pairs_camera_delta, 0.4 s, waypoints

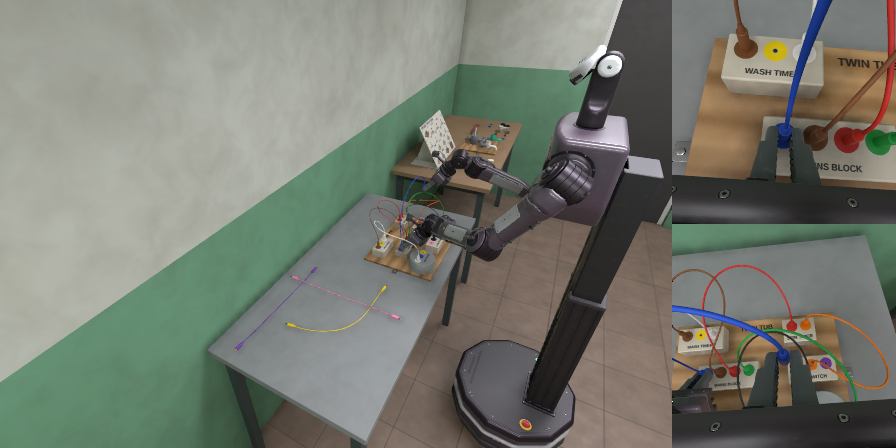R 415 -168 1690, -49 49 72, 52 -49 70, 11. L 308 102 1687, -49 51 71, 52 -49 71, 11. Base. Camera 1095, -4 -83 -56

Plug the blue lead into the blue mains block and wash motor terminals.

R: position x=+0 y=+0 z=+0 grip=-5 | L: position x=+1 y=-2 z=+1 rotation rx=-0.1 ry=-0.2 rz=+0.2 grip=+15 | base forward=+0 left=+0 turn_left=+0.0
